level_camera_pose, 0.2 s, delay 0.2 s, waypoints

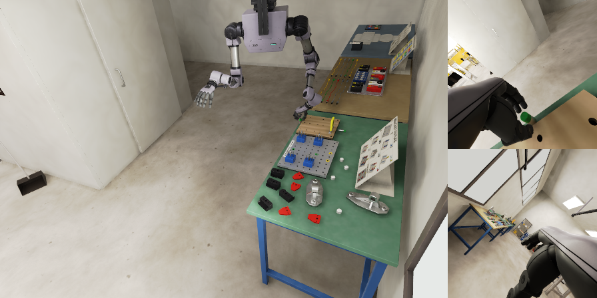R -213 747 1472, -32 84 -44, -29 -53 -80, 96, tips 15 -12 123, 26 105 124, 5 106 125, -16 106 122, -40 102 103. L 464 1119 1791, 0 100 0, 86 0 -50, 31, tips 15 -24 124, 22 -69 125, 5 -70 125, -11 -40 66, -27 -38 60. Base. Camera 1152, -8 60 80, 99 13 0
R447687618468584456471447420096t500500500i500500500m500500500r500500500l500500500 L616780698500600500586500450031t500500500i500500500m500500500r500500500l500500500 B500500500

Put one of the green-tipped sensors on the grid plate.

L616781698500600500586500449028t500498500i500502500m500502500 B501500500
